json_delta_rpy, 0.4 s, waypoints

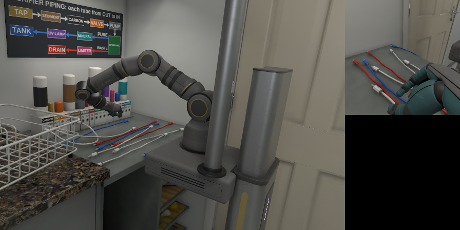R 521 -42 95, 33 -60 -73, -89 -45 -3, 8, tips 13 25 105, 13 54 105, 5 37 63. Base. Camera -323 880 447, 49 -84 -26, -85 -52 9

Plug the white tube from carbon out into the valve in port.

{"arm": {"position": {"x": -23.0, "y": -63.9, "z": -15.4}, "rotation": {"roll": -2.5, "pitch": 0.3, "yaw": -17.3}, "thumb": {"thumb_x": -0.3, "thumb_y": -0.8, "thumb_z": 0.0}, "index": {"index_x": -0.1, "index_y": -0.1, "index_z": 0.0}, "middle": {"middle_x": 0.0, "middle_y": 0.0, "middle_z": -0.1}}}
